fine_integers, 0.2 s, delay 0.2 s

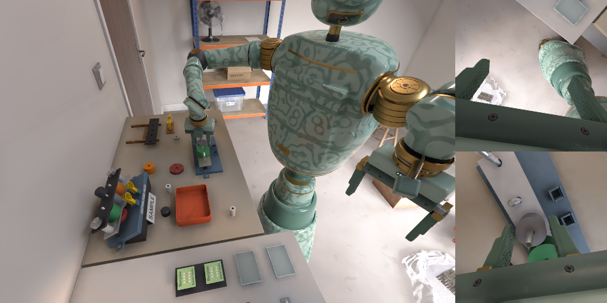R 380 -243 972, -13 -18 -98, -81 59 0, 48. L 301 379 1176, 0 0 -100, 0 -100 0, 110. Base. Camera 695 433 1528, -43 -65 -63, -84 54 2
38045,-24269,97217,13308,-26258,1493,4763,30125,37945,117565,31415,22,-15,11000,0,0,0

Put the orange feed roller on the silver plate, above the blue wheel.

39290,-24278,102659,12121,-27140,1143,5063,30099,37950,117576,31415,20,-4,11000,1,-2,1
